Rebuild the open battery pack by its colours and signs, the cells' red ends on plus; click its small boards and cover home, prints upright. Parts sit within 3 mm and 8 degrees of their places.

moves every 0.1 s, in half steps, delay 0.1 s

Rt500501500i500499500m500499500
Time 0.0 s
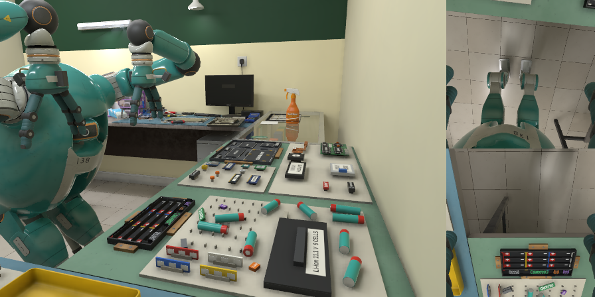C514 R410528421501600500524500597126t500425646i512574647m488574647e351487377 L443528484500600500474500403126t500575645i512426647m488426647e469487553

Rt500509500i500491500m500491500 L504500518e500490520
R500498500t500512500i500488500m500488500 L510500544e500480550
Rt500511500i500489500m500489500 L516500561e501484567
R501496502t500508499i500490499m500490499 L516500567
Rt500507500i500489500m500489500 L515500570
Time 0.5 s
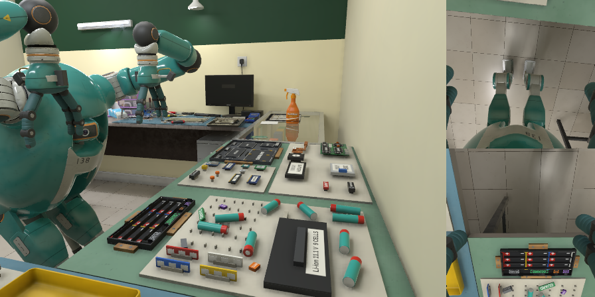C514 R410527421501600500524500597105t500438646i512560647m488560647e351486377 L446528496501600500474500403126t500575645i512426647m488426647e469485566

R500498500t500506500i500489500m500489500 L517502573
R500496500t500506500i500488500m500488500 L519500577
R500496500t500507500i500489500m500489500 L520500581
Rt500507500i500489500m500489500 L520500585
R500498500t500508500i500488500m500488500 L522500589
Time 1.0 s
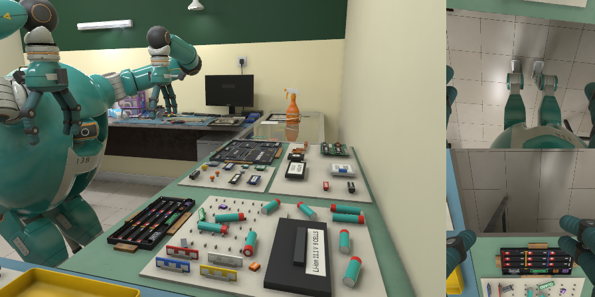C514 R410526421501600500524500597079t500448646i512544647m488544647e351486377 L452528517501600499474500403126t500575645i512426647m488426647e467488589

R500496500t500509500i500488500m500488500 L522500589e462504597
Rt500509500i500488500m500488500 L522500589
R500498500t500509500i500488500m500488500 L521500587
R500498500t500509500i500488500m500488500 L520500585
R500498500t500512500i500487500m500487500 L518500582
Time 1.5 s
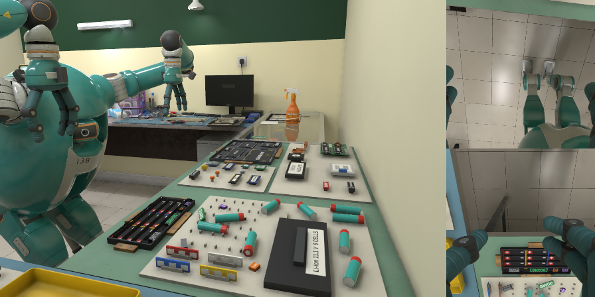C514 R410526421501600500524500597049t500460646i512527647m488527647e351486377 L458528542500600499474499403126t500575645i512426647m488426647e454489615

R500496500t500512500i500487500m500487500 L519500577
Rt500512500i500494500m500494500 L519500573
R500498500t500513500i500495500m500495500 L517500569
R499498498t500513500 L516500567
R500496500t500506498i500494498m500494498 L515498563
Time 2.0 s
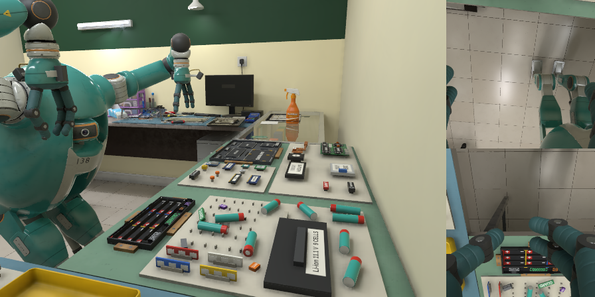C514 R410525420501600500524500597020t500479646i512515647m488515647e351486377 L463528562500600500474500403126t500575645i512426647m488426647e437489630

R500498500t500519491i500484493m500484493 L511498545
Rt500505498i500496498m500496498
Rt500516494i500490496m500490496
Rt500494505i500508504m500508504
Rt500494504 L500500500
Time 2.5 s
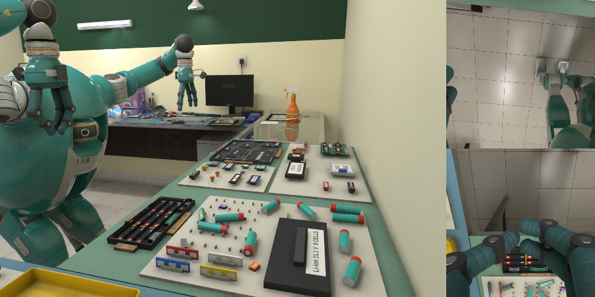C514 R410525420501600500524500597000t500493641i512505643m488505643e351486377 L465528567500600500474500403126t500575645i512426647m488426647e432488633

B505501499
B518505495
Ri500502500m500502500 B533509491
B543512488
B545512488
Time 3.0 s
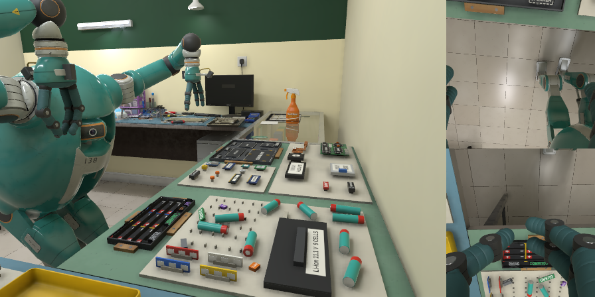C514 R420525419501600500527500596012t500485646i512514647m488514647e361486377 L479528565501600500472500404126t500575645i512426647m488426647e448488632

B538510490
B523507494
hold
hold
hold
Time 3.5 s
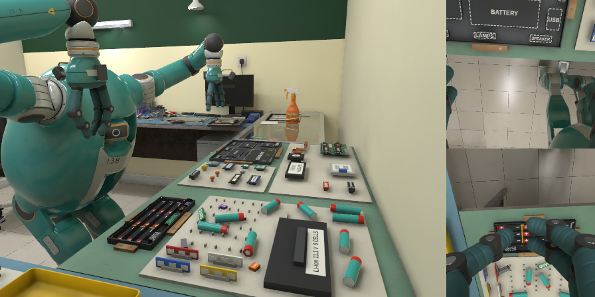C514 R430525418500600500529500596012t500485646i512514647m488514647e370486378 L491528563500600500470500405126t500575645i512426647m488426647e462488630

hold
hold
hold
L498500501
hold
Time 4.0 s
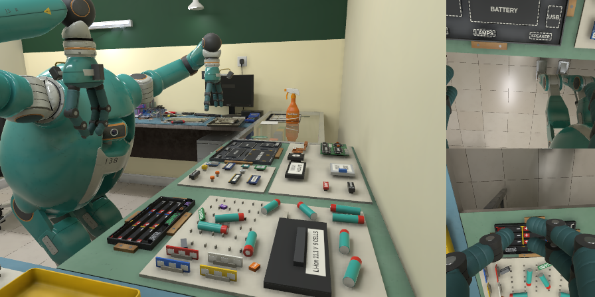C514 R429525418501600500529500596012t500485646i512514647m488514647e369486378 L491528563500600500470500405126t500575645i512426647m488426647e461488630

hold
hold
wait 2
R501500497
R503502497502502499500
R504502494
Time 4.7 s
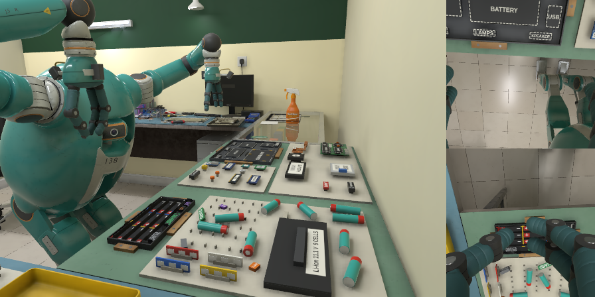C514 R430525418501600501529499596012t500485646i512514647m488514647e369486378 L491528563500600500470500405126t500575645i512426647m488426647e461488630

R506502493
R506504493502502499500
R508504492
R509504490504502498500
R508504488504504498500e498510496
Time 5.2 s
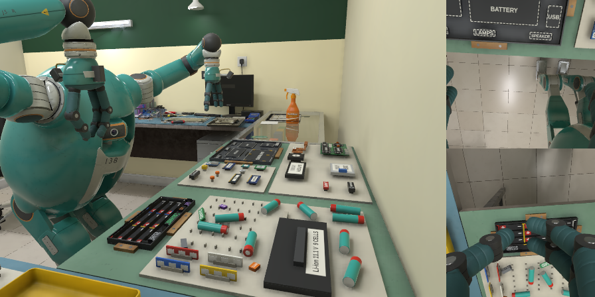C514 R432526416502600503531497595012t500485646i512514647m488514647e368487378 L491528563500600500470500405126t500575645i512426647m488426647e461488630

R510504487504504498500e498512496
R511506486504504498500e498510496
R511508484504504500500e497508497
R512508484505504498500e497510497
R514510483505504498500e498512496
